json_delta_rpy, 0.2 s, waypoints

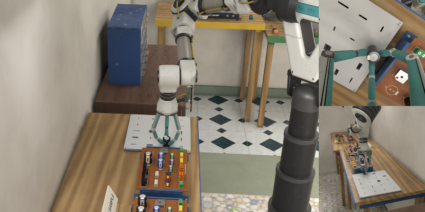R 283 -415 34, -10 -10 -99, 70 70 -15, 21, tips 0 -15 196, 12 16 200, -14 8 200. Base. Camera 1445 789 1033, -61 -65 -45, -74 67 2

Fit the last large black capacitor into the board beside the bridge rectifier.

{"arm": {"position": {"x": -5.8, "y": -3.5, "z": 5.9}, "rotation": {"roll": 6.6, "pitch": -6.3, "yaw": -0.4}, "grip": 0.31, "thumb": {"thumb_x": 0.0, "thumb_y": 34.6, "thumb_z": -15.3}, "index": {"index_x": -46.1, "index_y": -35.2, "index_z": -31.4}, "middle": {"middle_x": 49.0, "middle_y": -28.1, "middle_z": -31.4}}}
